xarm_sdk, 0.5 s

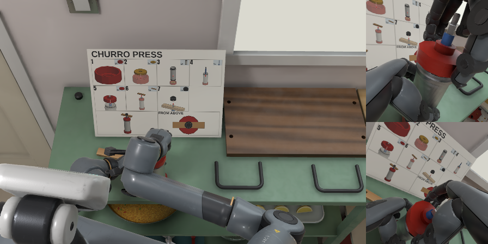R 472 55 172, 0 -1 -100, 100 1 0, 69, tips 17 3 124, 27 88 125, 6 88 124, -13 42 57. L 470 53 76, 4 -79 -62, -100 -5 0, 47, tips 17 -14 124, 26 -76 124, 6 -80 125, -14 -43 56. Base. Camera -59 -193 1223, 52 17 -84, 31 -95 0
right.set_servo_cartesian([471.9, 55.4, 172.3, -179.8, 0.3, 90.6])
right.set_gripper_position(610)
right.move_thumb(17.3, 2.6, 123.5)
right.move_index(27.3, 87.7, 124.5)
right.move_middle(5.6, 88.3, 124.4)
right.move_ring(-13.5, 41.9, 57.3)
left.set_servo_cartesian([470.4, 53.3, 75.7, -179.8, -51.8, -87.4])
left.set_gripper_position(420)
left.move_thumb(16.7, -14.3, 123.6)
left.move_index(26.2, -76.3, 124.5)
left.move_middle(5.6, -80.2, 124.7)
left.move_ring(-13.6, -42.8, 56.2)
base.move(0.0, 0.0, 0.0)

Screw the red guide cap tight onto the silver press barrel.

right.set_servo_cartesian([472.8, 56.1, 173.3, -179.8, 0.0, 147.9])
right.set_gripper_position(719)
right.move_thumb(16.7, -2.2, 123.5)
right.move_index(28.2, 95.0, 124.5)
right.move_middle(5.6, 94.9, 124.4)
right.move_ring(-13.3, 40.3, 65.4)
left.set_servo_cartesian([470.7, 53.3, 75.7, -180.0, -51.9, -87.2])
left.set_gripper_position(289)
left.move_thumb(18.8, -38.9, 119.1)
left.move_index(27.2, -64.4, 122.5)
left.move_middle(4.6, -65.6, 120.9)
left.move_ring(-13.3, -42.1, 56.8)
